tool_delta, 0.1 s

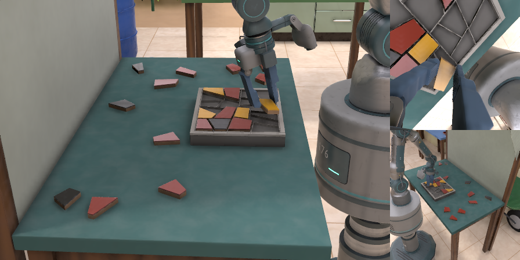R 177 524 1214, 24 97 7, 91 -25 33, 34. Base. Camera 604, -1 45 89, 100 2 0

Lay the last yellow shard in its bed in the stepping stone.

R542527510499497519495 B500500500
